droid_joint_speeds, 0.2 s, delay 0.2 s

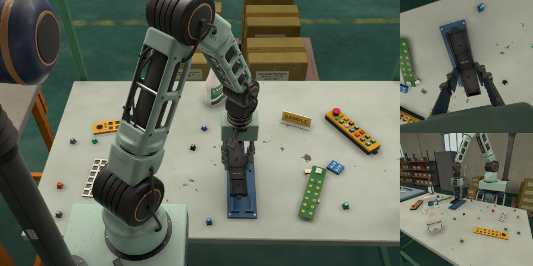R joints 37 26 -1 128 2 26 -41, 324 -230 87, 1 0 -100, -2 100 0, 47. Torso joints 321. Base. Camera -488 -180 1085, 68 4 -73, 3 -100 -3

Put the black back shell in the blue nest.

[0.03, 0.14, 0.01, -0.02, 0.00, -0.11, -0.03, 0.69, 0.000, 0.000, 0.000, 0.00]
